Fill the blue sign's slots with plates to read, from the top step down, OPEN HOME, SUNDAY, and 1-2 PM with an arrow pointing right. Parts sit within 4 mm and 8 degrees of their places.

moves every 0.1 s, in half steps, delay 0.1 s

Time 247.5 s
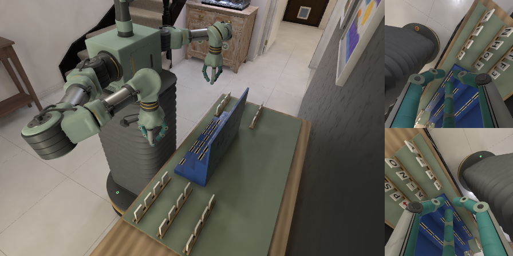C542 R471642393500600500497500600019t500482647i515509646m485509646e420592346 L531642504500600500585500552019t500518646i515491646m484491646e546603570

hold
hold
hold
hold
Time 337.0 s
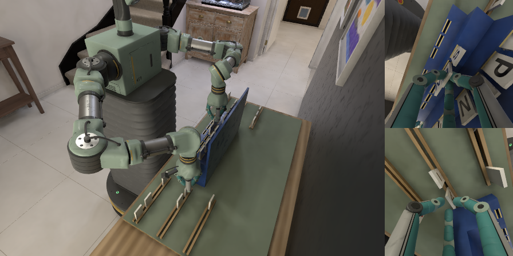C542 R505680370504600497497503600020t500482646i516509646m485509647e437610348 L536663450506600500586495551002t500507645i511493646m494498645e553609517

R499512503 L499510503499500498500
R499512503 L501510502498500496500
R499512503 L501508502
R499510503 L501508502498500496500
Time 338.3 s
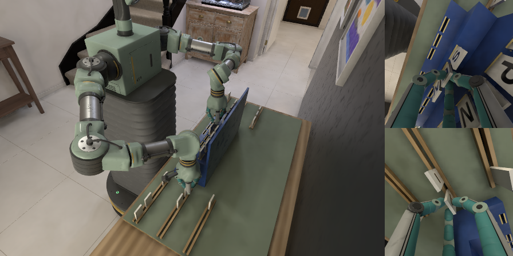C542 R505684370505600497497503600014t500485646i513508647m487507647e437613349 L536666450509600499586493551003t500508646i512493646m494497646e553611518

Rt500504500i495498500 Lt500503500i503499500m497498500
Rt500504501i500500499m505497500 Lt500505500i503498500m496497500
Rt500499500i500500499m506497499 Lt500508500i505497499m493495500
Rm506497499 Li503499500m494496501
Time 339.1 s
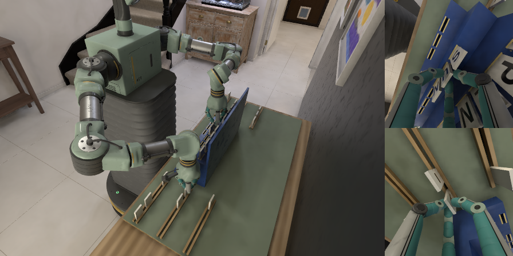C542 R505684370505600497497503600004t500491646i512506647m493502646e437613349 L536666450509600499586493551020t500518647i517491647m485492646e553611518

R499494503m515493490 L499494503
R499484503 L499482503
R499470503 L498468505
R496448505e501468497 L496452518
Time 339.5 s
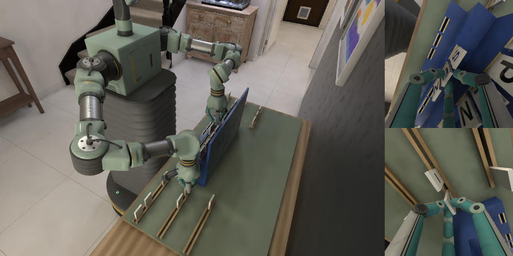C542 R505683370504600497497503600002t500491645i511506647m494502645e437613349 L536665450509600499586493551019t500518647i516491646m485491647e553611518

R489430508 L494448535
R473412521 L497460565
R461404537 L500482593499500503500
R461406562 L508504616
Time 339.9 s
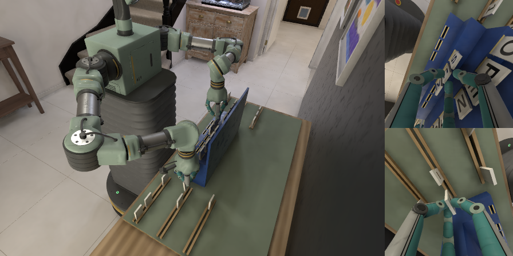C542 R503673372505600497497503600002t500492645i511506647m494502645e435607348 L536658456509600499586493551019t500518647i516491646m485491647e554606521

R472418586m515494491 L514522627500498504500
R495436608 L520534630500498504500
R515456619 L527544629
R534472625 L532548626500500504500
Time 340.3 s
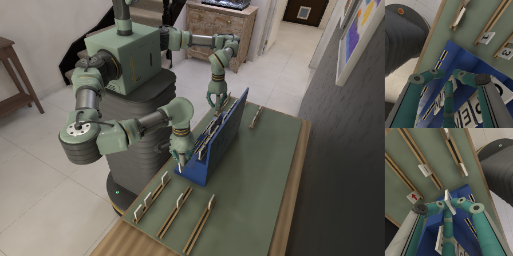C542 R499660385505600497497503600002t500492645i511506647m494502645e436600348 L538662476507600498586495551019t500518647i516491646m485491647e554608541

R545484626 L534552621499500503500
R552494624 L532550610499498503500
R556500620 L528546594
R555504609 L521542573
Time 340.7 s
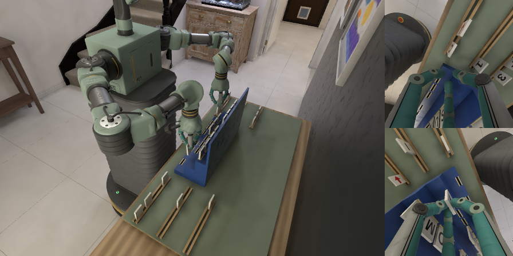C542 R506658405505600496497504600002t500492645i511506647m494502645e453600355 L544671495505600498585497552019t500518647i516491646m485491647e548612564

R552508592i482489488m515495491 L515536549
R545510566 L508528527
R537512543 L503520514500500500500
R528512521 L500512504
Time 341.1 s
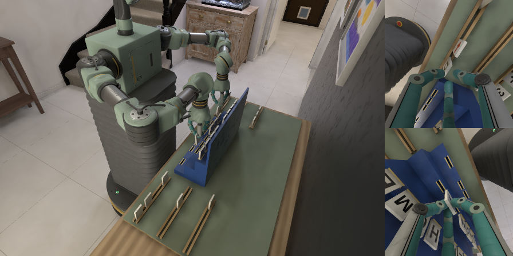C542 R515659420504600496497504600002t500492645i511506647m494502645e469601365 L547677503505600498585497552019t500518647i516491646m485491647e543614574

R518510508 L496506502
R510506501499500498500
R506502499
L497498499
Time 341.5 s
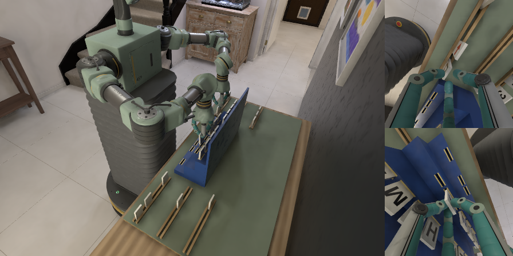C542 R519661422505600496497504600002t500492645i511506647m494502645e473603368 L547678503505600498585497552019t500518647i516491646m485491647e542615575

R499498498
hold
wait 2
Ri482488488m515496492
R496498497 L496496497
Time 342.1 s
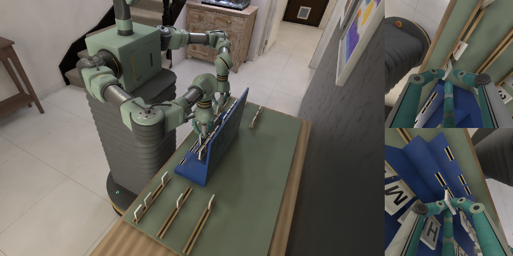C542 R519661421505600496497504600002t500492645i511506647m494502645e473603368 L547678503505600498585497552019t500518647i516491646m485491647e542615575

R495498496 L495496496
hold
hold
hold
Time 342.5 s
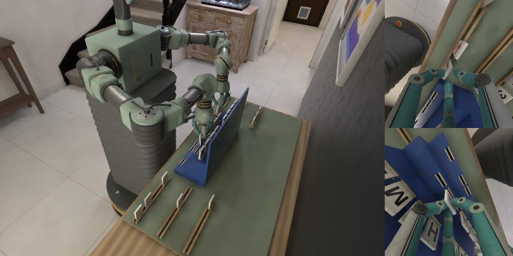C542 R519661421505600496497504600002t500492645i511506647m494502646e473603368 L547678503505600497585497552019t500518647i516491646m485491647e543615575

hold
R498500501 L497500499
R499504503 L497504499
R499508503500498500500 L498510496
R499510503 L498512496
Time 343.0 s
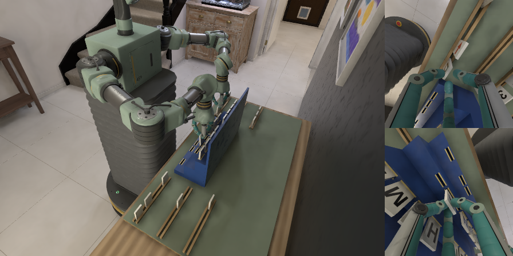C542 R519662421505600496497504600002t500492645i511506647m494502646e473603368 L547679503505600497585497552019t500518647i516491646m485491647e543616575

R498510501 L498512496
R497510499 L497512499
R497510499499500498500 L497512499
R499510498 L497514499
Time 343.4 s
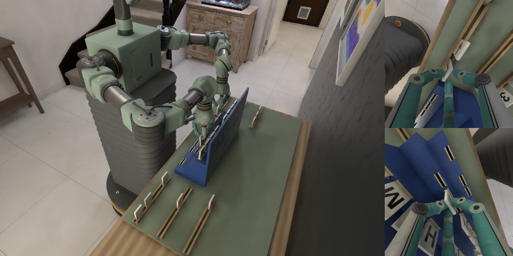C542 R519664421505600496496504600002t500492645i511506647m494502646e473604368 L547681503505600497585497552019t500518647i516491646m485491647e543617574

R501508497498500496500 L497512499
R503508496t500510495i481488487m515497492 L497512499
R503506496498500496500
R501506497
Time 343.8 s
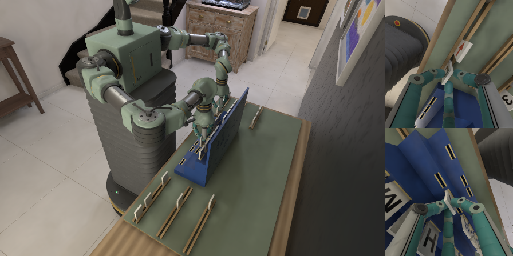C542 R520666421506600495496505600002t500492645i511506647m494502646e473605368 L547684503505600498585497552019t500518647i516491646m485491647e542618574

hold
R499500498
hold
hold
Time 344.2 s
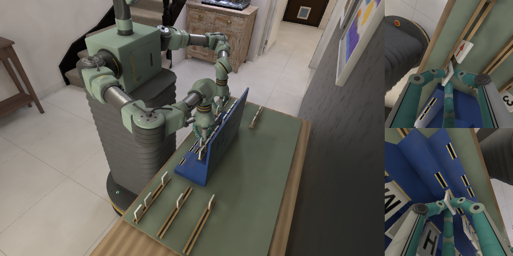C542 R520666421507600495496505600002t500492646i511506647m494502646e473606368 L547684503505600497585497552019t500518647i516491646m485491647e542619574

Rt500506497i488492493m509498495 Lt500495500i496502500m504503500
Rt500501499i498499499m502500499
Rt500499500i501501500m499501500 Lt500495500i496502500m505503500
Rt500497500i502501500m498501500 Lt500495500i496502500m505503500
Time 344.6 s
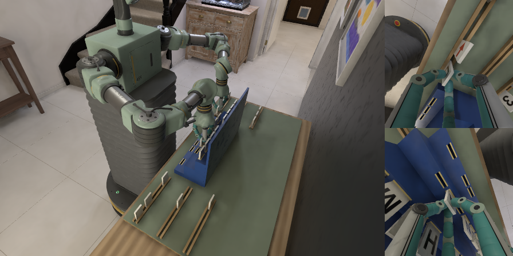C542 R520666421507600495496505600004t500491646i512507647m493502646e473606368 L547684503505600497585497552012t500514647i513493647m488493647e542619574

Rt500496500i502501500m497502500 Lt500495500i496503500m505503500
Rt500493500i504502499m492505500 Lt500499500i500500499m505503500
Ri504503499m492506500 Li500500499m506503499
Rt500496501i502501500 Lt500495497i493504496m506502496
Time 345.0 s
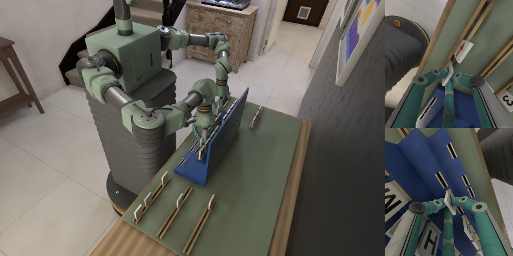C542 R520666421507600495496505600014t500485646i515508647m489505646e473606368 L547684503505600497585497552007t500511647i513493647m491496648e542619574

Rm497503501 Lt500489495i486508493m511505492
Ri499500500 Lt500485492i481511489m516508488
R496492500 L497492499t500487493
R495478498i499500500 L497480499i482511489
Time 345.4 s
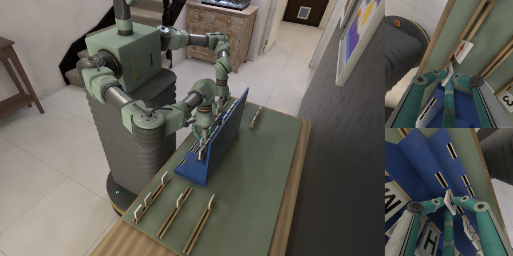C542 R520666421507600495496505600020t500482647i516509647m484509647e473606368 L547684503505600498585497552002t500508646i511493646m494498645e542619574

R490464494 L497462495m515507490
R482454483 L492444486
R467456464 L485434467
R448470437 L470434437
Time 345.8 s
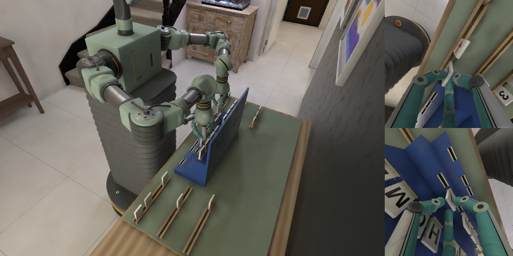C542 R519661420507600495496506600020t500482647i516509647m484509647e472603367 L546678502505600497585497552002t500508646i511493646m494498645e543617574

R430486413 L458442407e545482398
R420504398 L448452383e548486367
R414514392501500502500 L442460372
R411520391 L440462369
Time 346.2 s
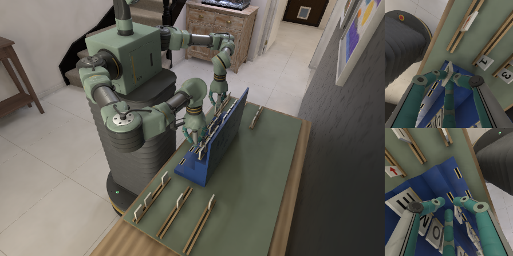C542 R509659406507600495496505600020t500482647i516509647m484509647e460601358 L540670487505600497585497552002t500508646i511493646m494498645e549613560

R411524391501502502500 L442462368
R412526393501502502500 L442462368
R412526393e364504462 L444464367
R412526393501500502500 L445468366
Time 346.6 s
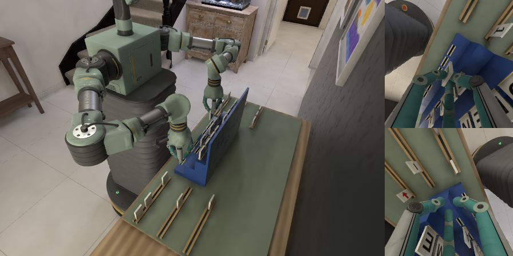C542 R495664388506600496497504600020t500482647i516509647m484509647e438603349 L531664465505600498585497552002t500508646i511493646m494498645e554612535

R415526394503500501500 L451472367
R415524394 L458478373
R415526394501502502500 L469486385
R413526395 L484494404
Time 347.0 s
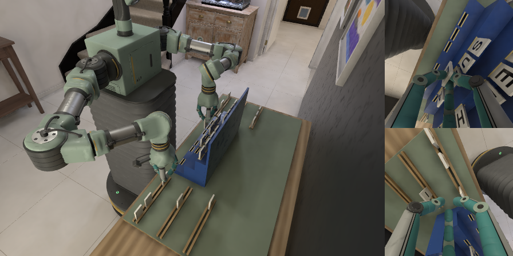C542 R481668370506600497497503600020t500482647i516509647m484509647e416603345 L524660444505600498585497552002t500508646i511493646m494498645e552609510

R416526400 L498502428
R423524408501500502500 L507506455
R434524420 L510506476m515506491
R447526436 L508504489
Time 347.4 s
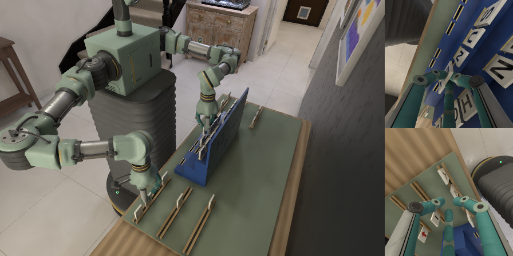C542 R468673354505600498498502600020t500482647i516509647m484509647e397604346 L523660432505600498585497552002t500508646i511493646m494498645e548608498

R462524455 L504502495
R476520472
R486516487
R494510497
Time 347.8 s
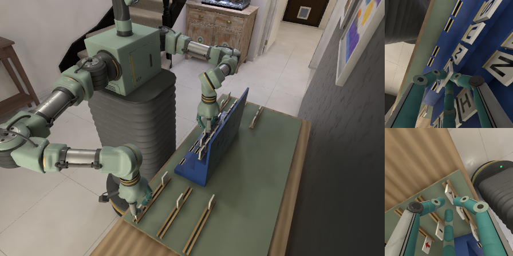C542 R462677346505600498497502600020t500482647i516509647m484509647e390605347 L524661430505600498585497552002t500508646i511493646m494498645e547609497

L500498504
R499500503
hold
hold
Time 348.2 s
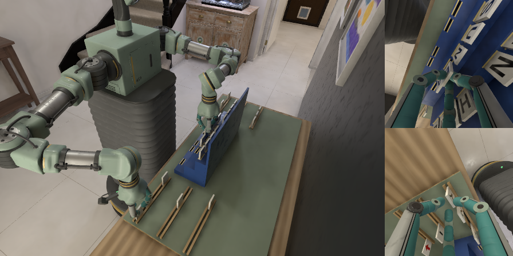C542 R461679346505600498498502600020t500482647i516509647m484509647e389605347 L524661430505600498585497552002t500508646i511493646m494498645e547609497

R499498503
hold
hold
R501498506 L501498506
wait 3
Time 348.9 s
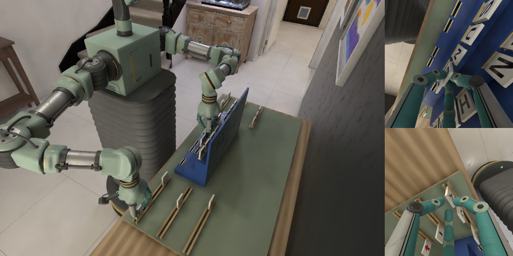C542 R462679346505600498498502600020t500482647i516509647m484509647e390605347 L524661431505600498585497552002t500508646i511493646m494498645e548609497

R499496503
hold
Lm515505491
R499500503 L498500501502502499500
R498504501 L497504499504502498500
R498510501 L497508499
R498512501497500499500 L498510501503502496500
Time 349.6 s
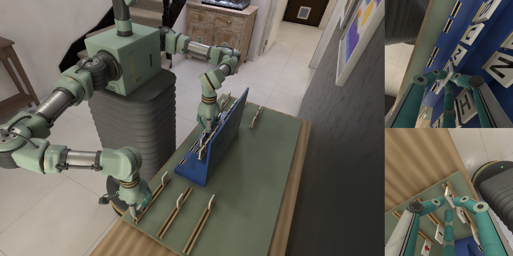C542 R462679346505600498498502600020t500482647i516509647m484509647e390606347 L524662431505600499586496551002t500507646i511493646m494497645e547609497

R500512500 L501510502
R501512502 L501512502t500489494i481512488
R499512503500500500500 L501510502499500498500
R499512503 L501510502498500496500
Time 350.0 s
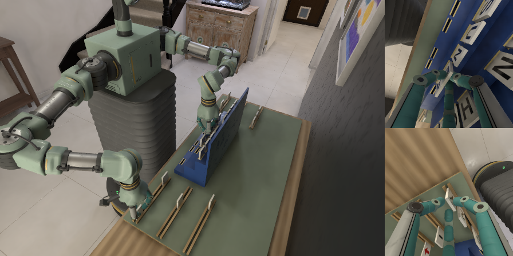C542 R462682346505600497498503600020t500482647i516509647m484509647e390606347 L525664430507600500586494551002t500507646i511493646m494497645e547609496

R499510503 L501508502
L501508502497500495500
hold
L501502502
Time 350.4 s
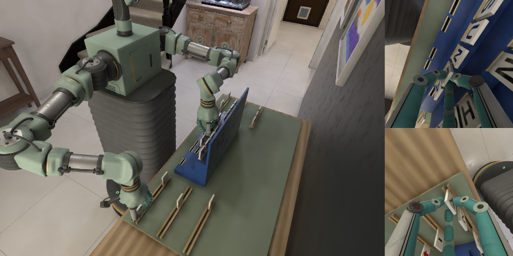C542 R462684346505600497498503600020t500482647i516509647m484509647e391607347 L525666430509600499586493551002t500508646i511493646m494497646e547611496

hold
hold
hold
Rt500505500i495497500m505497500 Lt500494497i490506495m508502496
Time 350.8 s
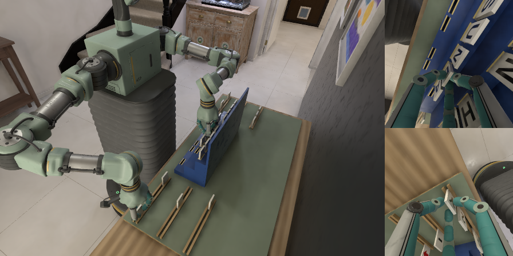C542 R462684346505600497497503600020t500482647i516509647m484509647e391607347 L525666430509600498586493551002t500508646i511493646m494497646e547611496

Lt500499500i499500500m501500500
Rt500505500i495497500m505497500 Lt500502500i501499500m499499500
Rt500505500i495497500m505497500 Lt500503500i502499500m498499500
Rt500505500i499499500m505497500 Lt500504499i503499499m497498499
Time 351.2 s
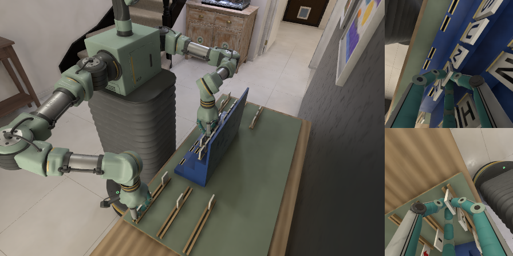C542 R462684346505600497497503600011t500487647i512507647m488506647e391607347 L525666430509600498586493551005t500509646i513492647m493497646e547611496

Rt500500499m506497499 Lt500507500i505497499m492495500
Rt500499499m507497499 Lm492495500
Rt500505498i492495496m505498497 Lt500505501i502499500m494496501
Rt500511496i486492493m511495493 Li499501501
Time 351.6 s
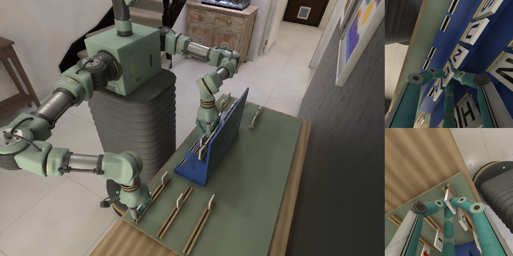C542 R462684346505600497497503600007t500488647i513507648m492503648e391607347 L525666430509600498586493551018t500516646i517490646m486493646e547611496

Rt500515493i480489488m516492488
R499490503i480489488 L499490503
R499478503 L500474504
R505458504i481488488 L504458516
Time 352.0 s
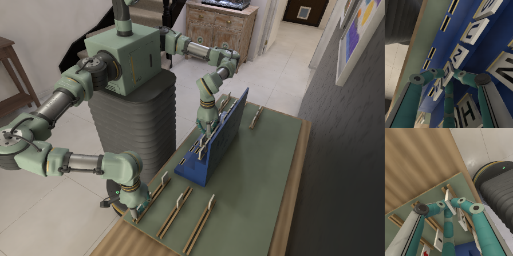C542 R462684346505600498497503600002t500492646i511507647m494502646e391607347 L525666430509600498586493551020t500518647i516491647m484492646e547611496

R512440509e509478495 L510448535498500501500
R535432522e530480493 L521450564
R562432539m515494491 L535462595
R585438561 L548478617
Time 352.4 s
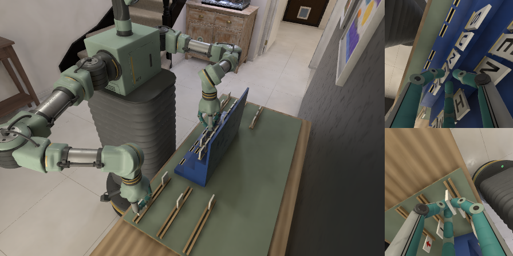C542 R465675347505600497498503600002t500492646i511507647m494502646e391604347 L527658436509600498586493551019t500518647i516491647m484492646e549606500

R596446580 L556490629499498503500
R594452597 L559496634
R585456611 L559500634
R576458618i482487488 L561504633502500504500
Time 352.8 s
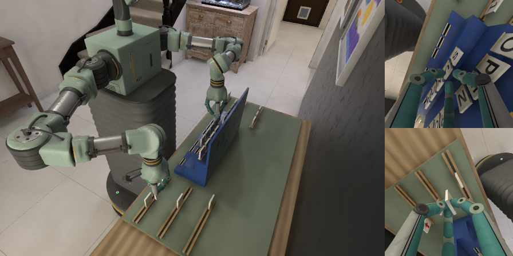C542 R480667360505600497497503600002t500492646i511507647m494502646e406603345 L536657456508600497585495552019t500518647i516491647m484492646e554605521

R568462625e619484510 L563508632
R564466627 L568512629502500504500
R565472628 L573516626
R565476628 L579524616499498503500
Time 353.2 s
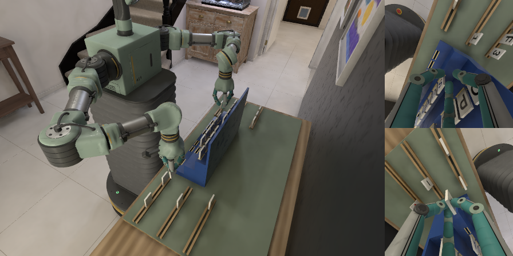C542 R491661379505600497497503600002t500492646i511506647m494502646e425600346 L547659477506600498586496552019t500518647i516491647m484492646e554605545

R566482630 L585536602
R565488624501500497500 L586550574
R565494615 L581564540
R560500595 L567568511
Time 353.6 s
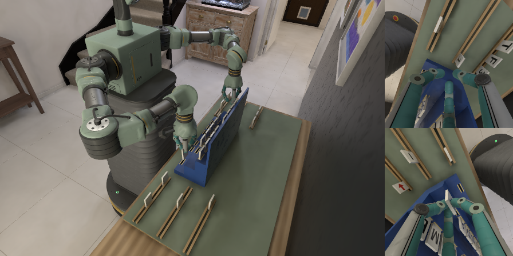C542 R502659400505600497497503600002t500492646i511506647m494502646e446600351 L560665492505600497585497552019t500518647i516491647m484492646e549607563

R554506571 L550564491500500500500
R543508545 L531552486
R531510524t500512493m514495491 L514536488
R519508510 L503522494
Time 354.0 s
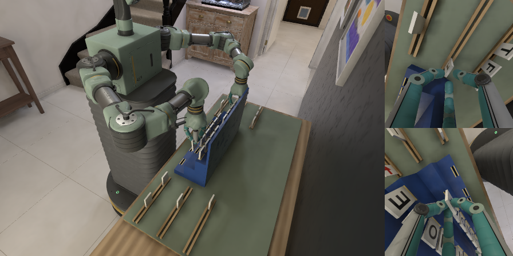C542 R511660411505600497498503600002t500492646i511506647m494502646e461601359 L569675492504600497585498552019t500518647i516491647m484492646e549612562

R510504501 L499512498
R504502498
R501500497
hold
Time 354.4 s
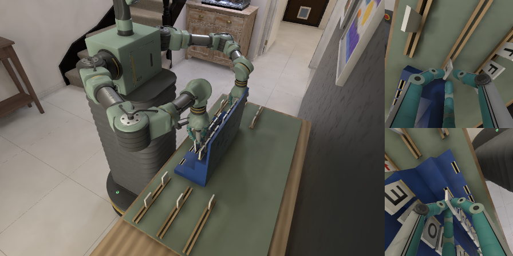C542 R513661412506600497498503600002t500493646i511507647m494502646e464602361 L569678491505600497585497552019t500518647i516491647m484492646e549614561

L497498499
hold
Ri482486487m514495492
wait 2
R497496499 L496496497
R496496497
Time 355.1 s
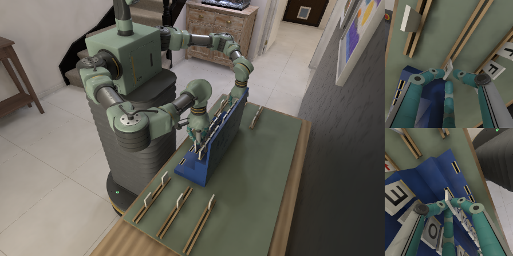C542 R514661412506600497498503600002t500493646i511506647m494502646e463602361 L569678491505600497585497552019t500518647i516491647m484492646e549614561

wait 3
L497498499
hold
R497498499498500501500
R498502501498498501500 L497502499
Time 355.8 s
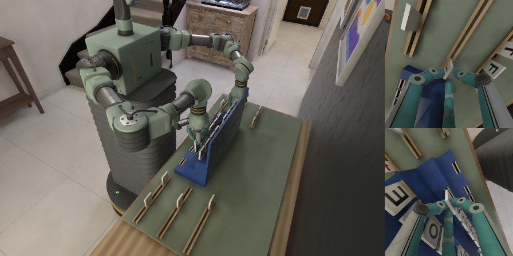C542 R513661411506600497498503600002t500493646i511506647m494502646e463602360 L569678491505600497585497552019t500518647i516491647m484492646e549614561

R498508501496496502500 L499506498502500499500
R496512502496496502500 L500510500
R496512502t500512493m513496493 L502512499
R498512501 L500512500
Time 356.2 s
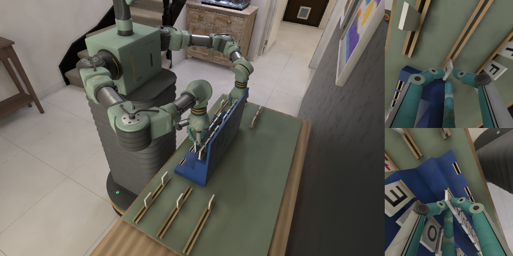C542 R513662411505600496496505600002t500493646i511506647m494502646e464602361 L570680491505600498585497552019t500518647i516491647m484492646e549615560

R498510501 L499512498
R499508498499500498500 L497512499
R501508497 L497512499
R503508496498500496500 L497512499
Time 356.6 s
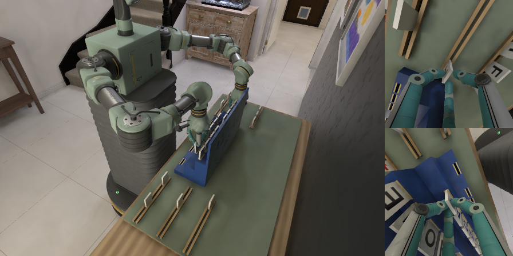C542 R514664411505600495496505600002t500493646i511506647m494502646e465603361 L570682491505600498585497552019t500518647i516491647m484492646e549616560

R503508496 L497510499
R504506498498500496500
R502504499
L498498501
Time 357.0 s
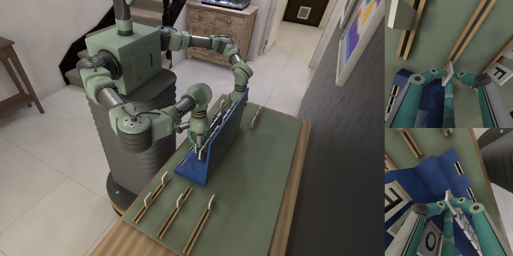C542 R514666411506600494496506600002t500493646i511506647m494503646e464604361 L570684490505600498585497552019t500518647i516491647m484492646e549617560

R499500498
hold
hold
Rt500510494i485488490m511497494 Lt500497500i496502499m502501500
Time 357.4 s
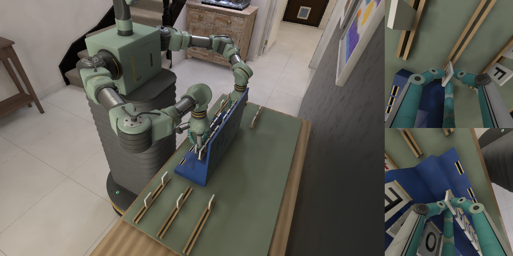C542 R515666411506600494496506600002t500493646i511506647m494502646e465604361 L570684491505600498585497552019t500518647i516491647m484492646e549617560

Rt500504498i494495497m504499498 Lt500495500i495503499m504502500
Rt500499500i501500500m499500500 Lt500495500i495503500
Rt500498500i501501500m498501500 Lt500495500i496502500m504502500
Rt500497500i502501500m497502500 Lt500495500i499500500m504502500
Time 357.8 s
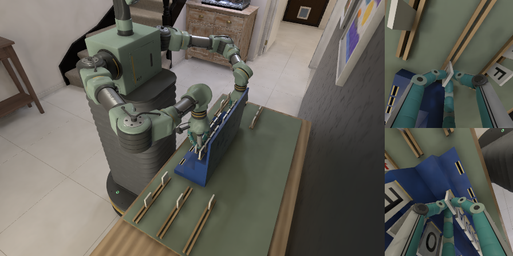C542 R515666411507600494496506600005t500491646i513507648m493503646e465604361 L570684491505600498585497552011t500513647i512493647m487493646e549617560

Rt500496500i503502500m497503500 Lt500500499i500500499m504502500
Rt500492500i505503499m492505500 Lm505502500
Ri503502499m494505501 Lt500502500m505502500
Ri501501499 Lm505503500
